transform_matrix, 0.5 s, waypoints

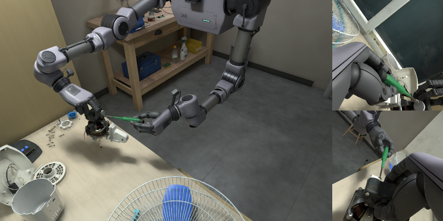R 630 -72 253, -5 19 -98, -32 93 20, 37, tips 16 16 124, 22 66 126, 5 69 125, -12 43 55, -28 40 51. L 541 72 240, 53 -85 -5, -83 -53 17, 4, tips 15 -35 124, 21 -59 126, 5 -48 124, -12 -43 56, -28 -41 50. Base. Camera 889 581 797, -54 -53 -65, -67 74 -4
right matrix: -0.947 -0.318 -0.049 0.630 -0.321 0.927 0.192 -0.072 -0.016 0.197 -0.980 0.253; gripper: 0.037; thumb: 0.016 0.016 0.124; index: 0.022 0.066 0.126; middle: 0.005 0.069 0.125; ring: -0.012 0.043 0.055; little: -0.028 0.040 0.051
left matrix: 0.166 -0.830 0.533 0.541 0.052 -0.532 -0.845 0.072 0.985 0.168 -0.045 0.240; gripper: 0.004; thumb: 0.015 -0.035 0.124; index: 0.021 -0.059 0.126; middle: 0.005 -0.048 0.124; ring: -0.012 -0.043 0.056; little: -0.028 -0.041 0.050
base: 0.000 0.000 0.000

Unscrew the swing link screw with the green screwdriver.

right matrix: -0.947 -0.319 -0.044 0.631 -0.322 0.927 0.193 -0.072 -0.021 0.197 -0.980 0.256; gripper: 0.021; thumb: 0.017 0.049 0.115; index: 0.022 0.053 0.122; middle: 0.004 0.053 0.119; ring: -0.012 0.042 0.056; little: -0.027 0.040 0.051
left matrix: 0.166 -0.830 0.533 0.546 0.052 -0.532 -0.845 0.063 0.985 0.168 -0.045 0.240; gripper: 0.000; thumb: 0.019 -0.053 0.118; index: 0.019 -0.038 0.117; middle: 0.005 -0.053 0.126; ring: -0.012 -0.042 0.056; little: -0.028 -0.040 0.050
